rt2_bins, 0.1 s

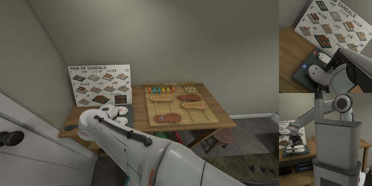R 67 545 838, -2 3 -100, 68 73 1, 29, tips 21 32 177, 21 101 178, 9 64 89, -14 60 80, -31 60 72. Base. Head 43 46. Camera -2 212 1395, 51 47 -72, 68 -73 0

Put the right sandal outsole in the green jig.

0 128 128 128 128 128 128 193 128 126 128 128 130 128 128 128 128 128 128 128 128 128 128 128 128 128 128 128
